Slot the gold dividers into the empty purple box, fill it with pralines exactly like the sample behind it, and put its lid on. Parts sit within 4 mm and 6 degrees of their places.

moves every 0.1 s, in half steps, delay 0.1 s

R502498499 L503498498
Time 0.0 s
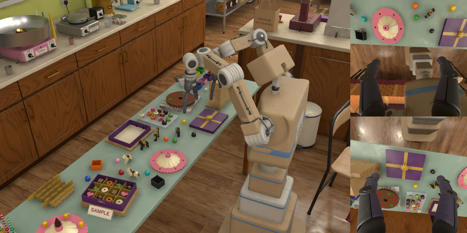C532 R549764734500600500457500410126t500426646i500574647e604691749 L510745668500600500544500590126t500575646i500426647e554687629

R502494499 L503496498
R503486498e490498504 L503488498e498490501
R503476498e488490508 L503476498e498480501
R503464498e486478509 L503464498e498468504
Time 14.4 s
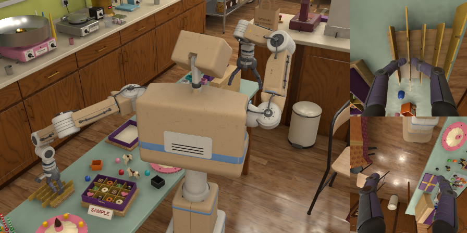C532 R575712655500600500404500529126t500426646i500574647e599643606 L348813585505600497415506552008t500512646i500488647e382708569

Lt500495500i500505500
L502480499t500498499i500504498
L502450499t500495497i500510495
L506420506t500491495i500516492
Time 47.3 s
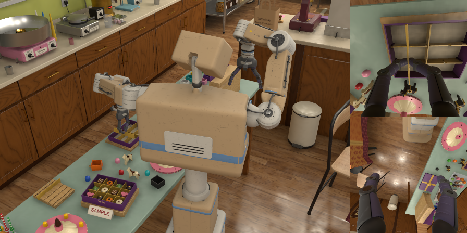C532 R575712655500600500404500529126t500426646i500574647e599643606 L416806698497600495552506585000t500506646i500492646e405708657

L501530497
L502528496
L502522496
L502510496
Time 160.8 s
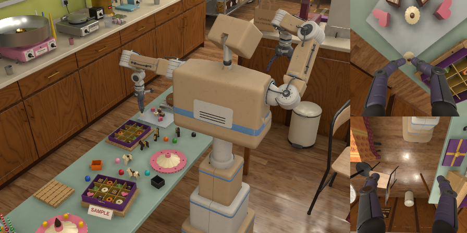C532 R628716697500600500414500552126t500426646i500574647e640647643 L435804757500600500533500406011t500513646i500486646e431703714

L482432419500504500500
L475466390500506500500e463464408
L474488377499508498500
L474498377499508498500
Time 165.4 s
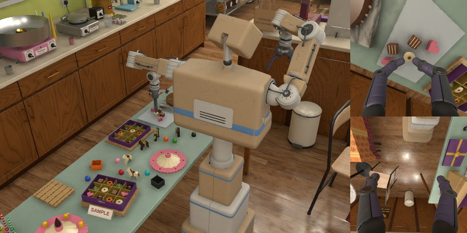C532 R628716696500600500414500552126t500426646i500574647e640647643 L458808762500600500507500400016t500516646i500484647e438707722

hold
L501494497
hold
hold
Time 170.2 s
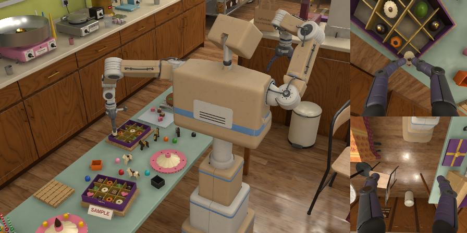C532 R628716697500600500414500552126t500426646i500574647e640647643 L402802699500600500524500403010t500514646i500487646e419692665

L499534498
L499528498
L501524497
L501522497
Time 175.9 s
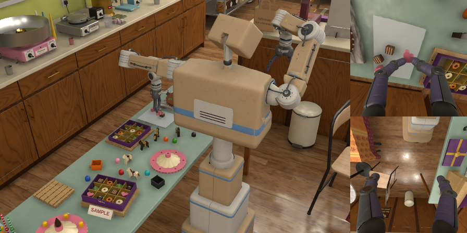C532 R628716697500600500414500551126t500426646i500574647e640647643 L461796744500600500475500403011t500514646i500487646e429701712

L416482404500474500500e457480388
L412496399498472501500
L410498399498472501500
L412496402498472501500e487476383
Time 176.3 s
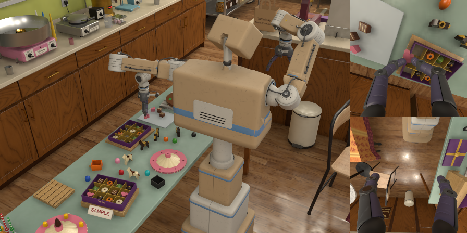C532 R628716696500600500414500552126t500426646i500574647e640648643 L443793725500600500493500400011t500514646i500487646e420695689

L410496399500472500500e498478381
L412498399500474500500e507478391
L412504402498474501500e512484407
L416514404498474501500e514486429
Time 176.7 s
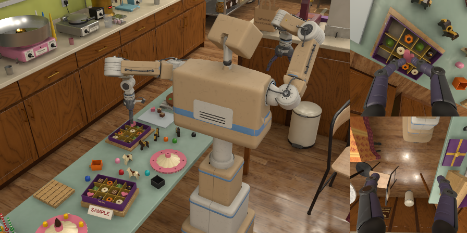C532 R628716696500600500414500552126t500426646i500574647e640647643 L424793704500600500512500401011t500514646i500487646e419690665

L435528428500480500500e508484469
L459544455e499494510
L483540480e495508518
L496522493e496510509
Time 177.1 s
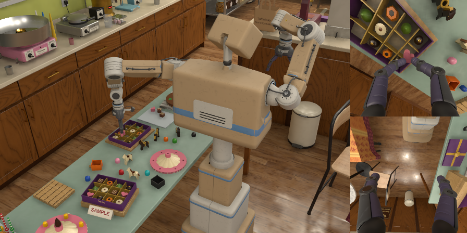C532 R628716696500600500414500552126t500426646i500574647e640647643 L413801692501600500524499403011t500514646i500487646e421688657

hold
hold
L502496496
hold
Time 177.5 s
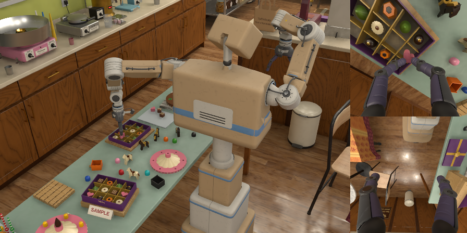C532 R628716697500600500414500552126t500426646i500574647e640647643 L412802692500600500524500403011t500514646i500487646e420689658

hold
L502498499
hold
hold
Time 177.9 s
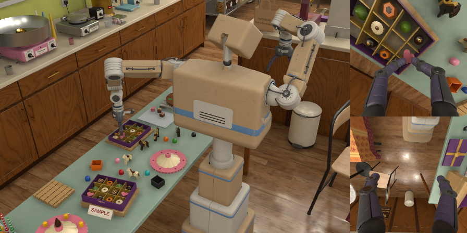C532 R628716697500600500414500552126t500426646i500574647e640647643 L413802692500600500524500403011t500514646i500487646e420689658

hold
L499514498500496500500
L499530498500494500500
L497534499
L499528498501498502500
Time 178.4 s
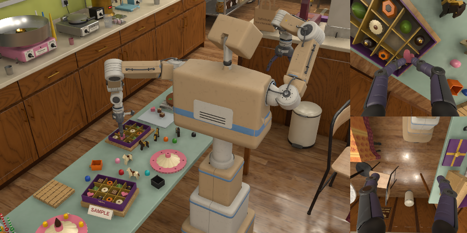C532 R628716696500600500414500552126t500426646i500574647e640647643 L412806692500600500526499403011t500514646i500487646e420692659

L501524497
L501522497
L501512497
hold
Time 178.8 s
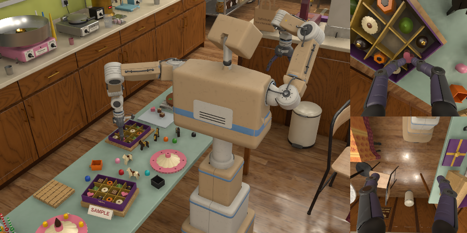C532 R628716697500600500414500552126t500426646i500574647e640647643 L412812692500600500527500404011t500514646i500487646e419696660

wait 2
Lt500495498i500508497
Lt500498499i500504499
Lt500502500i500499500
Lt500503500i500497500
hold
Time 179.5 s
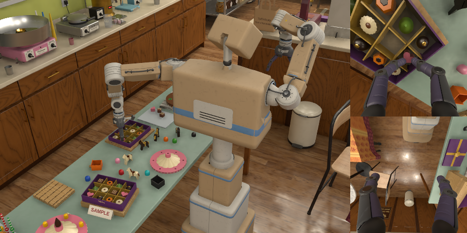C532 R628716697500600500414500552126t500426646i500574647e640647643 L412812692500600500527500404011t500514646i500487647e419697660

hold
L501482497
L502454499
L514432515500508500500
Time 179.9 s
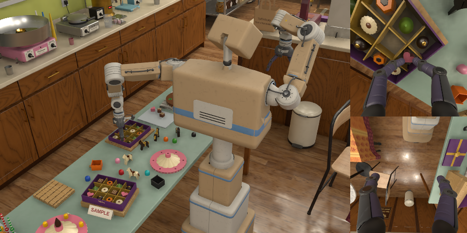C532 R628716697500600500414500552126t500426646i500574647e640647643 L412811692500600500527500404016t500517646i500484647e419696660

L531426542500524500500
L547440570499542498500
L556470588499558498500
L563490600500568500500e493512590
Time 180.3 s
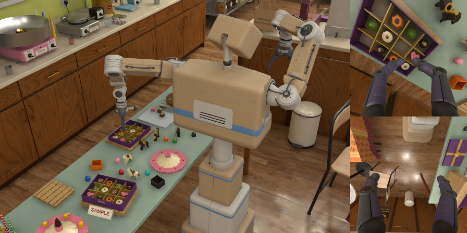C532 R628716696500600500414500552126t500426646i500574647e640647643 L417798700500600500511500401016t500517646i500484647e420687664

L566498600502570499500
L566496600502570499500
L565496594500568500500
L566496596500570500500
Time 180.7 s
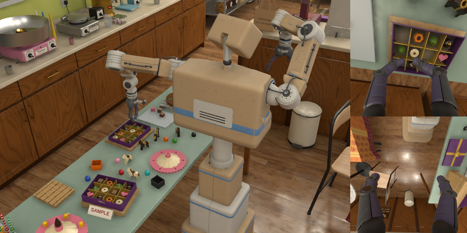C532 R628716697500600500414500551126t500426646i500574647e640647643 L430797721500600500463500407016t500517646i500484647e419689683

L565498599500570500500
L563498600500568500500
L564498601503568501500
L565496599503570501500
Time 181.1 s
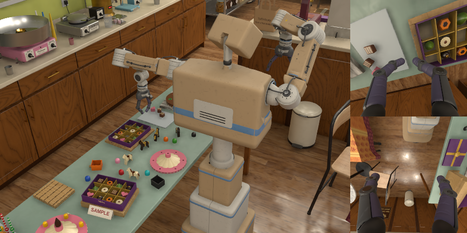C532 R628716697500600500414500551126t500426646i500574647e640647643 L444797742500600499423500436016t500517646i500484647e425695703

L566496596501570502500
L562504593500566500500
L561520592500562500500
L547536570503544501500
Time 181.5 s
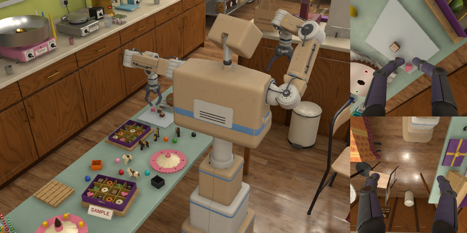C532 R628716697500600500414500551126t500426646i500574647e640647643 L457798763500600499402500481016t500517646i500484647e436704720

L527550539503522501500
L508544512e529518519
L500522500
L499502498503500501500
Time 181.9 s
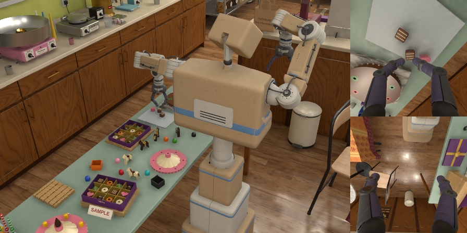C532 R628716697500600500414500551126t500426646i500574647e640647643 L464807773500600499400500501016t500517646i500484647e447711729

hold
L500496496
hold
hold
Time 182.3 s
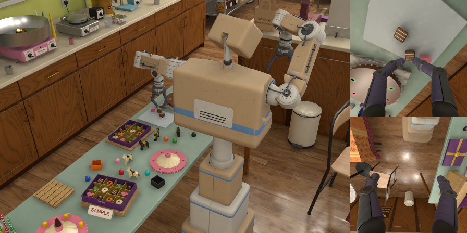C532 R628716697500600500414500552126t500426646i500574647e640647643 L464808773500600500400500501016t500517646i500484647e447710730

hold
hold
L500494496
hold
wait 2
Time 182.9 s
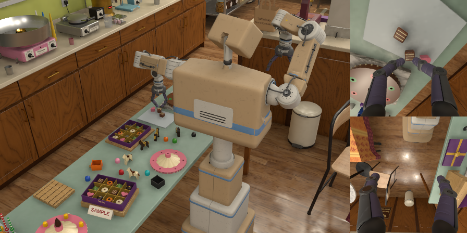C532 R628716697500600500414500552126t500426646i500574647e640647643 L464808773500600500400500501016t500517646i500484647e446710729

L500508496500496500500t500501500i500499500
L498518497500494500500
L498518497
L501512497
L502506496
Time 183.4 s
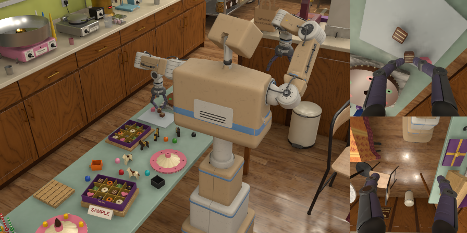C532 R628716697500600500414500552126t500426646i500574647e640647643 L463811773500600500400500498018t500518646i500483647e447712730

hold
hold
hold
Lt500495500i500505500
hold
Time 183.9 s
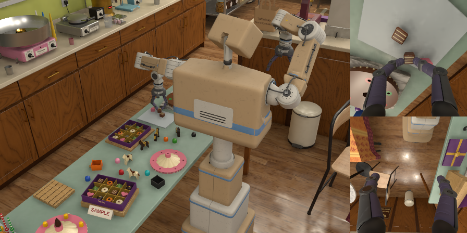C532 R628716697500600500414500552126t500426646i500574647e640647643 L463812773500600500400500498018t500517646i500483647e448712730

Li500505500
Lt500495500i500500499
Lt500495500
Lt500499499i500503499
Lt500497498i500508498
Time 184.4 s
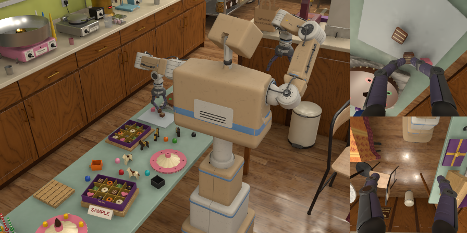C532 R628716697500600500414500552126t500426646i500574647e640647643 L463812773500600500400500498010t500511646i500485646e448712730

Lt500497498i500511497
L501484497
L501458497t500495498i500509497
L495428489
L486406471500504500500
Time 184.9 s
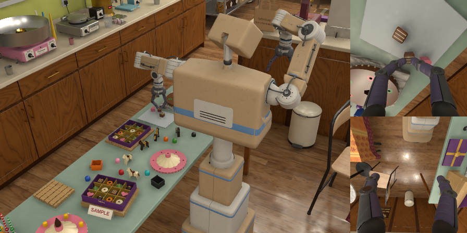C532 R628716697500600500414500552126t500426646i500574647e640647643 L463809773500600500400500498009t500513646i500488646e447711729

L469414444500510500500
L450448418500518500500
L438478399498522501500
L436492392497526499500
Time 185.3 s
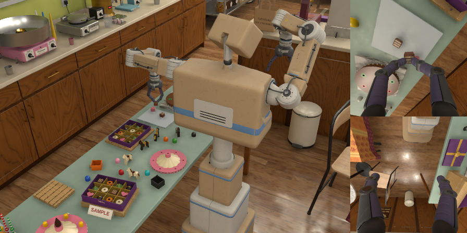C532 R628716697500600500414500552126t500426646i500574647e640647643 L457793763500600501400500505009t500513646i500488646e435702719

L435496390499526498500e449470409
L435498390499526498500e454470401
L437496390500526500500
L437496393500526500500
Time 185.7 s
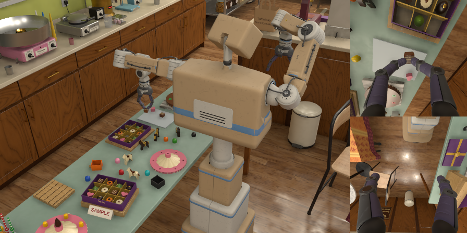C532 R628716697500600500414500552126t500426646i500574647e640647643 L443793741500600500403500523008t500513646i500488646e423695699

L433496391498526501500
L434496393497524499500
L437504398500524500500e499474416
L441516400500524500500e501488423
